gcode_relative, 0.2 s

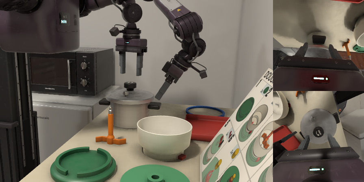R 332 102 200, 0 -1 -100, -92 40 0, 64. L 446 98 125, -52 1 -86, -3 -100 0, 74. Base. Camera 549 -848 357, -19 95 -23, 98 20 2

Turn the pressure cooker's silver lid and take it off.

T1 G91 G1 X-0.7 Y0.6 Z-6.2 A0.1 B-0.1 C-0.1 S63.7
T2 G91 G1 X-1.6 Y0.4 Z-7.2 A-0.1 B0.2 C0.0 S74.0
